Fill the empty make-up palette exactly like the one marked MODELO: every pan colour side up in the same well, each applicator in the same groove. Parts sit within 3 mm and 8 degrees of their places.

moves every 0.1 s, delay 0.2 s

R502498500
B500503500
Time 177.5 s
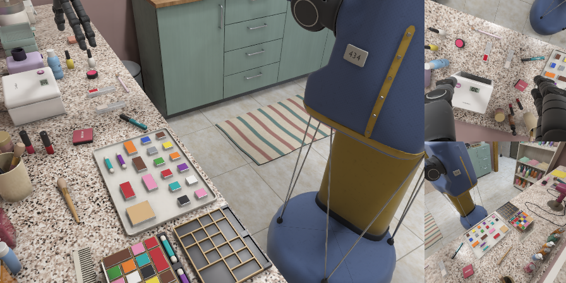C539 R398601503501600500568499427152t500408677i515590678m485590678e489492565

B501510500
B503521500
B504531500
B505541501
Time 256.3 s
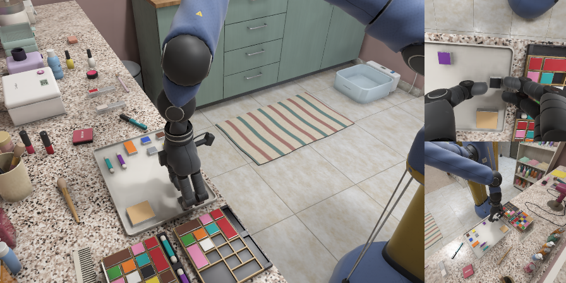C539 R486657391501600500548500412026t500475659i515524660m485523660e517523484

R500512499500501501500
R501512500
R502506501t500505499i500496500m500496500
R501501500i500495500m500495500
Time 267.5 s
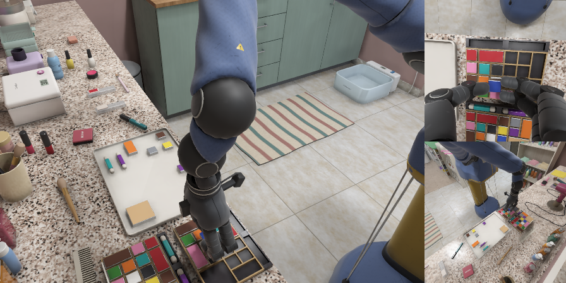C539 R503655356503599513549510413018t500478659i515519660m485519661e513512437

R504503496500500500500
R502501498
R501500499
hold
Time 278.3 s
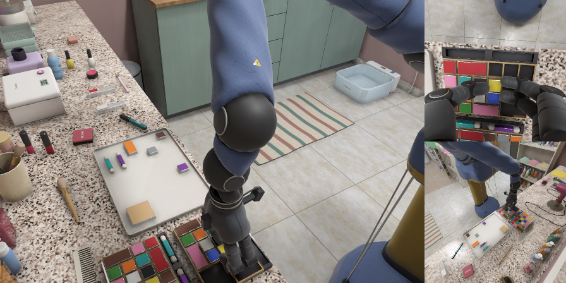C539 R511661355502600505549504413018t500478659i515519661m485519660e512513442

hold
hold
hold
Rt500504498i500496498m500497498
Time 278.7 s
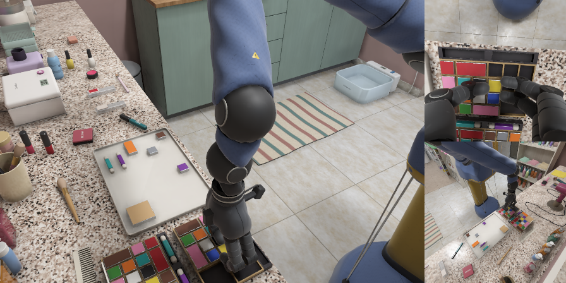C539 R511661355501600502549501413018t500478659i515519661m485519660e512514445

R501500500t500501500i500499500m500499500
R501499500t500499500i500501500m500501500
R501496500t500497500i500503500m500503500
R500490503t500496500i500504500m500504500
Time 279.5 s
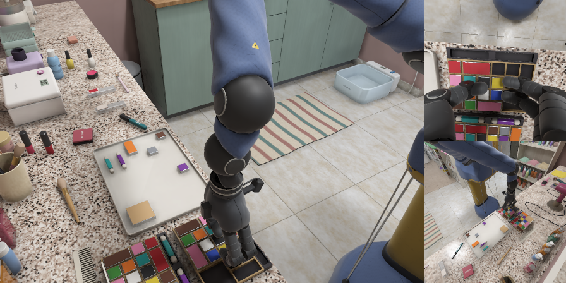C539 R509656359501600502548501413026t500475659i515523661m485523660e514512451

R479492547500500500500e506512551
R478496550e506516553
R478498550e507517550
R478498549
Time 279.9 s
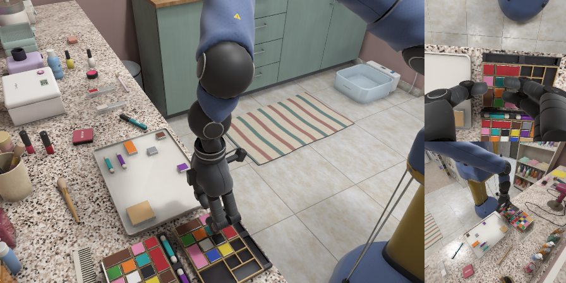C539 R501653378501600501549500413026t500475659i515523660m485523660e517516473

R478499550
R478498550
R478498551
R478498551
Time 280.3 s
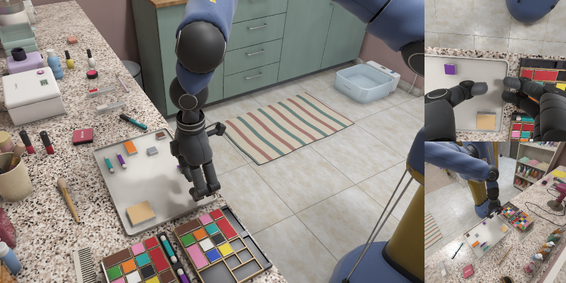C539 R491652399502600500549499413026t500475659i515523660m485523660e522523494

R477498550e512527540
R477499551e512530538
R478499550501501501500e513528534
R479498548e513526530
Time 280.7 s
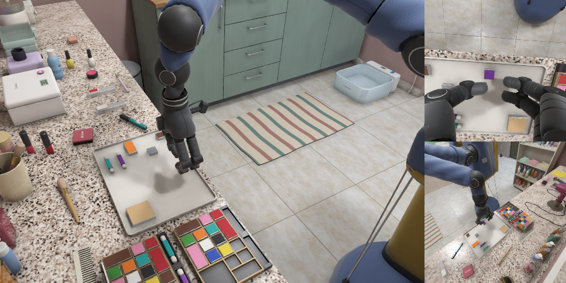C539 R481652420502600500549499413026t500475659i515523660m485523660e528535513

R481498544
R482499541e511507516
R482501540e513480506
R484502538e513461497
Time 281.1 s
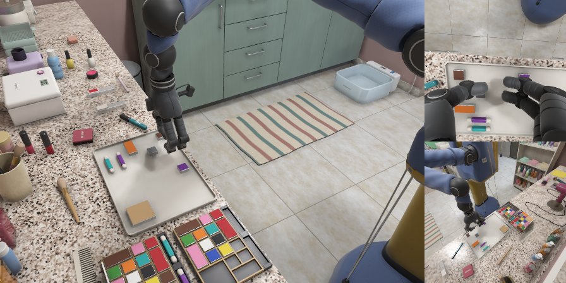C539 R472653439501600499548498412026t500475659i515523660m485523660e534544525

R487504533e510463493
R490505525e506481497
R494507515
R497506508
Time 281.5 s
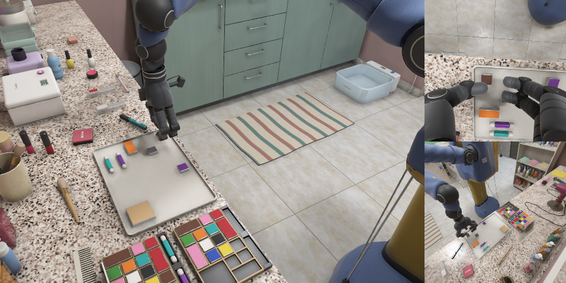C539 R465655453501600500548500412026t500475659i515523660m485523660e538530524

hold
hold
hold
R502498500
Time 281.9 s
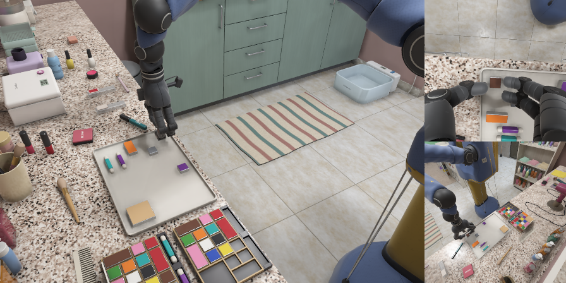C539 R464657455501600500548500412026t500475659i515523660m485523660e539531524

hold
hold
hold
R500505500
R500512500
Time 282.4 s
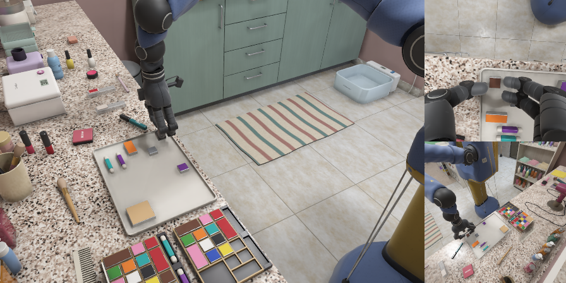C539 R464657455501600501548500412026t500475659i515523660m485523660e539531524

R501512500
R501506500500499501500t500505500i500496500m500495500
R501501500i500495500
Rt500505500m500495500
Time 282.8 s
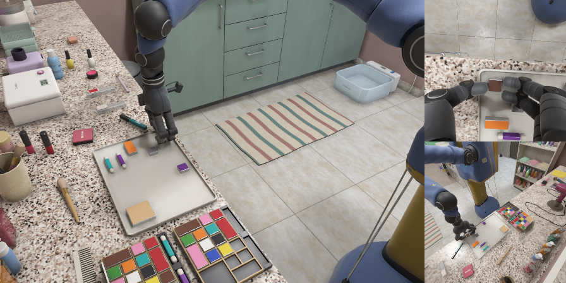C539 R464662455501600501549500413024t500476659i515523660m485522660e537534525

R501498500t500499500i500495500m500498500
Rt500500499i500499500m500498499
Rt500503497i500498498m500497498
Rt500506496i500497497m500496497
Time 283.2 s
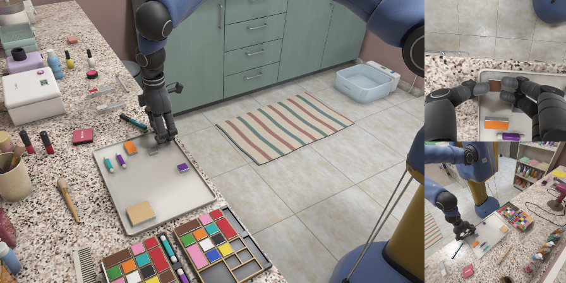C539 R464662455500600500549500413019t500477659i515519660m485519661e537534525

R501497499t500506497i500497498
R503490497t500507497i500495498m500494497
R505483494m500494498
R510478485501500500500
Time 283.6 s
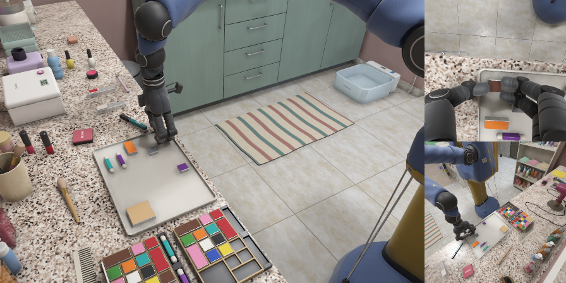C539 R464661455500600500549500413019t500478658i515519660m485519660e538534524

R515478474
R521484462502500499500
R526490455e485490476
R528495452501500499500
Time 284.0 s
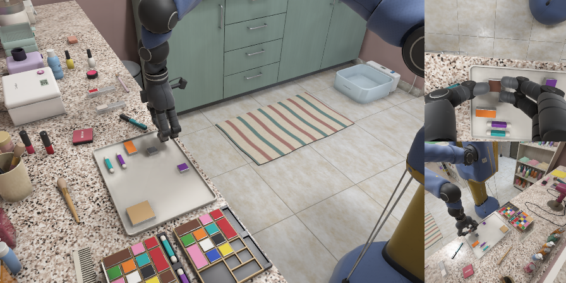C539 R470653444500600502549502413018t500478659i515519660m485519660e536529520

R528496451501500499500
R528498452501500499500
R528499451501500499500
R528498451
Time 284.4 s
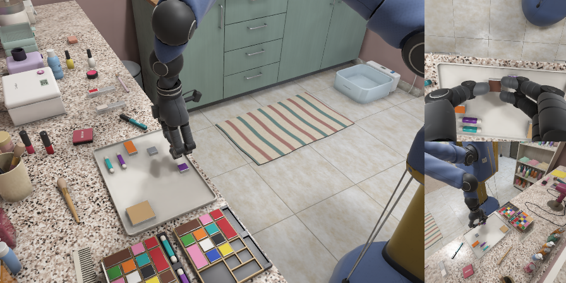C539 R481652424501600506549504413018t500478659i515519660m485519660e529522506

R528498451500500499500
R529498451500499499500
R528498451501499499500
R528498450
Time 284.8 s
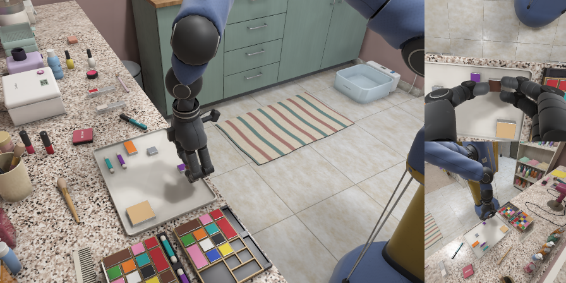C539 R493652403502600508549506413018t500478659i515519660m485519660e523514487

R528498451500500499500
R528498451500500499500
R527499452
R526500454500500499500e492498454
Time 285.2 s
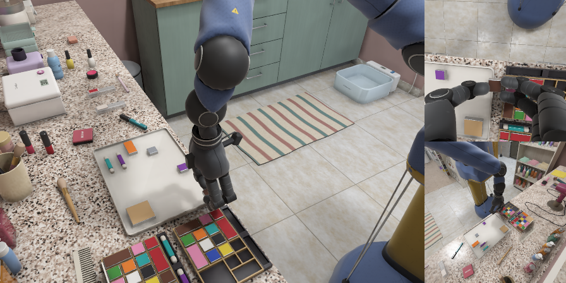C539 R505652382502599510549508413018t500478659i515519660m485519660e519507465

R524502459501500499500e487512463
R520505465501500499500e486517469
R515508473
R510507482500500500500
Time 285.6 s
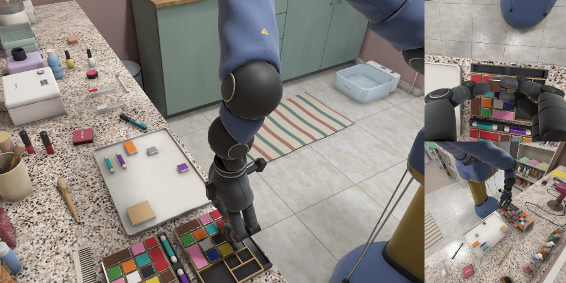C539 R515654365503599513550510414018t500478659i515519660m485519661e515509446

R507506490500500500500
R504503495
R502501498
R502500500
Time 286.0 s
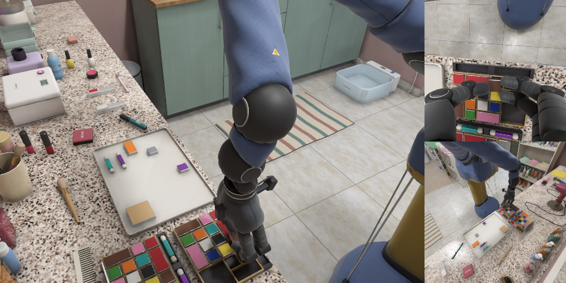C539 R518657359503599513549510414018t500478659i515519660m485519661e514510439

hold
R501499500
hold
hold
hold
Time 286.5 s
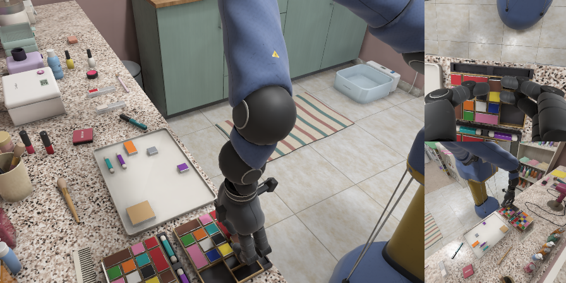C539 R518658359503599513550510414018t500478659i515519660m485519661e514510439

R501500500
R501502499
R501503499
R501503499
R500502499
R500501498
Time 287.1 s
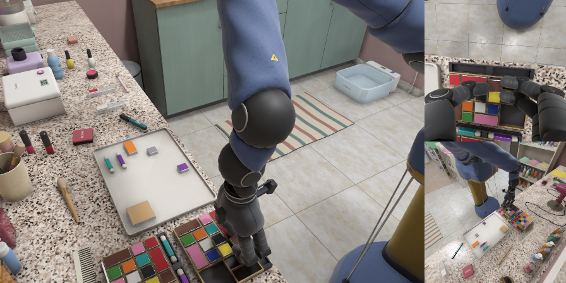C539 R518659359503599513550510414018t500478659i515519660m485519661e513511438

R501500498499500500500
R501501500496500501500
R501501502493500502500
R502501502492500503500
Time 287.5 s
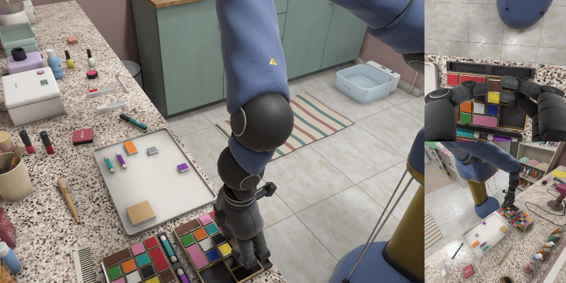C539 R517660358503599512550509414018t500478659i515519660m485519660e513512440

R502500502493500502500
hold
R501498500
hold
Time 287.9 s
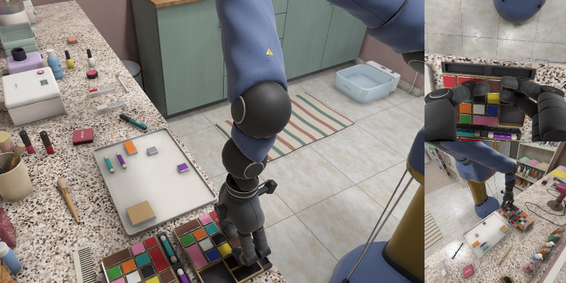C539 R517661359501600502549501413018t500478659i515519660m485519661e512514448

hold
R501499500t500503498i500498499m500497499
R501500500t500500499i500499500m500499500
R501499500t500498500i500502500m500502500
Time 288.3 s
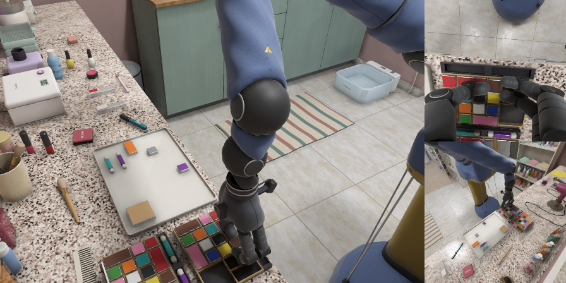C539 R517661359501600502549501413018t500478659i515519660m485519661e512514449

R501496500t500497500i500503500m500503500
R499490501i500504500m500505500
R495484503t500497500i500504500
R484481507t500490501i500511500m500511499
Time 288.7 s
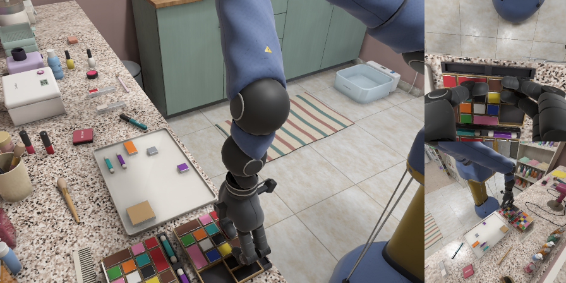C539 R517660359501600502549501413023t500476659i515522660m485522661e513514449

R473482511t500486504i500515504m500514503e502502521
R463487516500501500500t500489504i500512504m500512504
R455491519
R451495520
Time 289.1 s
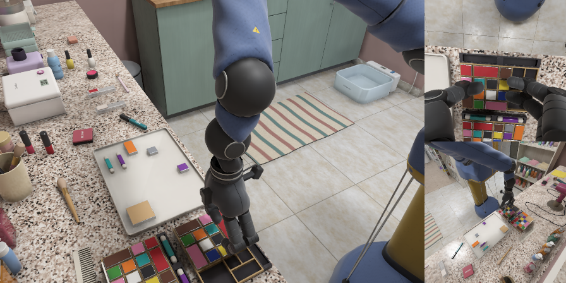C539 R506653363501600501549501413049t500463662i515535663m485535663e514513458

R452497519500500501500
R452498520
R452498520
R455500518
